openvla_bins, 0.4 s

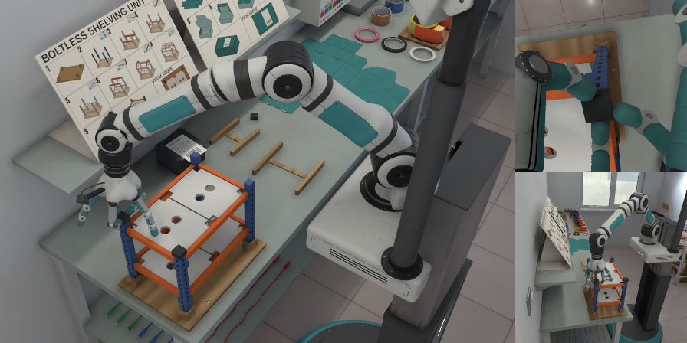R -332 116 1526, -7 79 61, 12 -60 79, 26, tips 0 -21 132, 90 -29 144, 12 16 132, -14 18 131, -89 -29 145. Base. Camera 1417, 1 -72 -70

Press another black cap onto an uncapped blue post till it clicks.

129 120 119 128 128 128 63 128 122 128 137 125 123 132 133 129 126 132 129 120 125 123 128 128 128
